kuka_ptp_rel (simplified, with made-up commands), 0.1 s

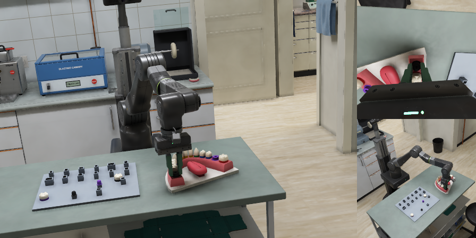R joints -16 59 33 0 89 6, 754 129 938, 0 -1 -100, 17 -99 0, 20. Torso joints 377. Base. Camera 2191 44 1567, -95 7 -30, 10 99 -8

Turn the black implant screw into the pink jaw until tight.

PTP_REL {A1 0.03, A2 0.05, A3 -0.10, A4 0.07, A5 0.11, A6 10.12}
GRIP(17.2)
